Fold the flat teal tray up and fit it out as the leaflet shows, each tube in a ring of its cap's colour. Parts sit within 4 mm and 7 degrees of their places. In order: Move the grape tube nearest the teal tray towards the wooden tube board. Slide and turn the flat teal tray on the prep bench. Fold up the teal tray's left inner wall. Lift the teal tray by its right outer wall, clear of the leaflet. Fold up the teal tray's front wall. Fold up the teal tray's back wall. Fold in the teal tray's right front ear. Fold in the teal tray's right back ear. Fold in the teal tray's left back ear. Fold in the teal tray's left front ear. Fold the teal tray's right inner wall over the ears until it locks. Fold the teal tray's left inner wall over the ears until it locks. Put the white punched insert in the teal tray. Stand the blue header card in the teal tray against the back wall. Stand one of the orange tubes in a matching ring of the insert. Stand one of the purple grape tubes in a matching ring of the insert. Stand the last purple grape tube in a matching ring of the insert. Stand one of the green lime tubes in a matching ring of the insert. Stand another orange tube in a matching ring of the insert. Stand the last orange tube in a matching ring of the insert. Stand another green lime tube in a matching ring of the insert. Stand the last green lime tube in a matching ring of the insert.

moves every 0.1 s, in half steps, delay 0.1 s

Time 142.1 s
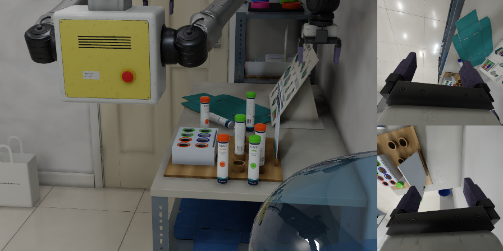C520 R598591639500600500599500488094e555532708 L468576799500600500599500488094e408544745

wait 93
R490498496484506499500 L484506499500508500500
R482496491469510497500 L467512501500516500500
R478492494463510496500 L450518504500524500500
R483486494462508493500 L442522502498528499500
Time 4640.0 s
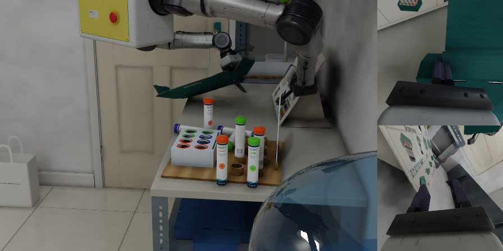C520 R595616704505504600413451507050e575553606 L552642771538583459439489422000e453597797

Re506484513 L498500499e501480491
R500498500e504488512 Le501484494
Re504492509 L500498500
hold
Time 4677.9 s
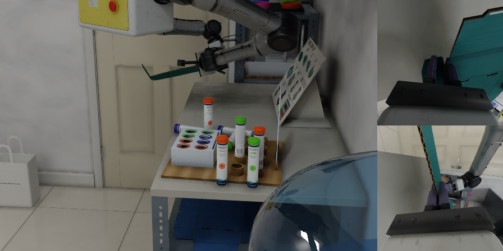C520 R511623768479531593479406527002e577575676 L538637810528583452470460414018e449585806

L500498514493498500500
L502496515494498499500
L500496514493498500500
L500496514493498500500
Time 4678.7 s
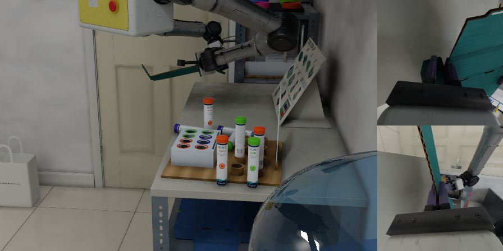C520 R511623767479531593479406527002e577575676 L538637810528579445468453418017e451585804

L500496514493498500500
L500498514493498500500
L502496515493498500500
L500496514493498500500
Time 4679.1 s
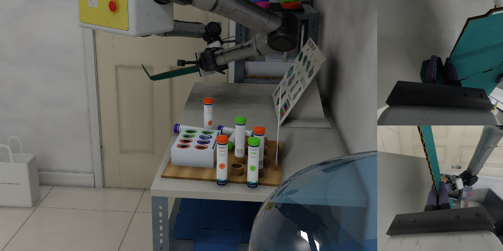C520 R511623767479531593479406527002e577575676 L538637810528576441467450420017e452585804

L500496514493498500500
L500496514493498500500
L500496514491498499500
L499496516491498499500
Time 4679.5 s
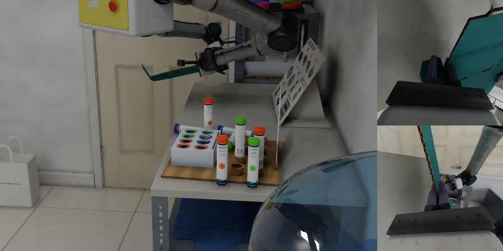C520 R511623767479531593479406527002e577575676 L538637809527574439466448422017e453585803

L499496516493498500500
L500494514494498501500
L500494514494498501500
L500494514493498500500
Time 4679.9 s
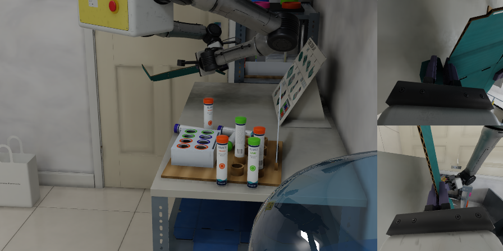C520 R511623768479531593479406527002e577575676 L538637809527572436465446423017e454584802

hold
hold
L499496516
hold
hold
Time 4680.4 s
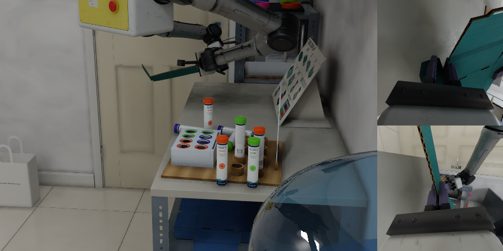C520 R511623767479531593479406527002e577575676 L538637809527571435464445425017e455584802

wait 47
L501496517
hold
L500496519
hold
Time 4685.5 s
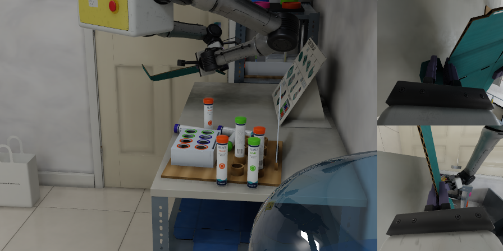C520 R511623768479531593479406527002e577575676 L538637809527571435464445425018e455584802

L500496519
L500496519
L500496519
L499496521
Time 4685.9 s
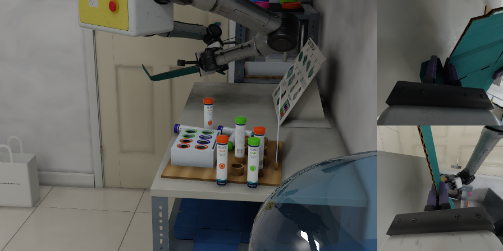C520 R511623768479531593479406527003e577575676 L538637810527571435464445425018e456584802

hold
L500496519
L500496519
hold
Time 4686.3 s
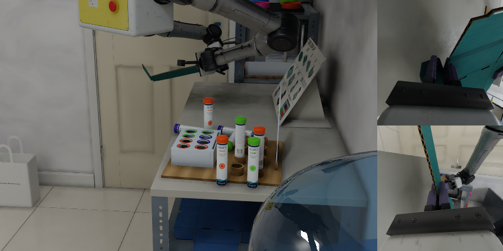C520 R511623768480531593479406527003e577575676 L538637810527571435465444425018e456584802

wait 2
L501496517499496502500
L500496519502496501500
L500494519502496501500
L498496518502496501500
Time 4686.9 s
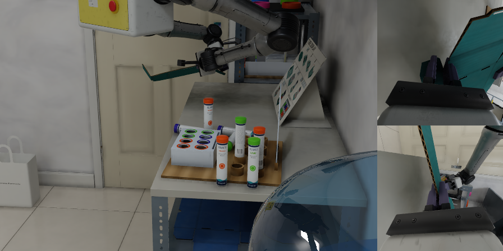C520 R511623768480531593479406527002e577575676 L538637810527572436465446424018e456584802

L498496518502496501500
L498496518503494502500
hold
L501496517502496501500
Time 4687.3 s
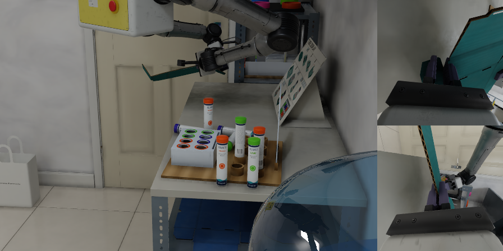C520 R511623768479531593479406527002e577575676 L537637811527574439466448422018e454584803

L501496517503496502500
hold
L500496519502494501500
L500496519503494502500
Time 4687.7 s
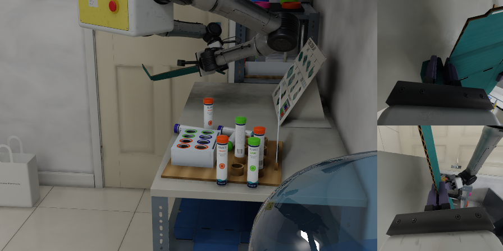C520 R511623768480531593479406527002e577575676 L538637811527576441466450420018e453584803

hold
L501496517502494501500
L501496517503494502500
L500496519503494502500
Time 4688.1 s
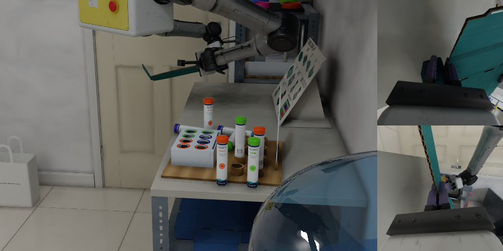C520 R511623768480531593479406527002e577575676 L538637811528578443467452418018e452584804

L500496519503494502500
L501498517503494502500
L501498517503494502500
L501498517503494502500
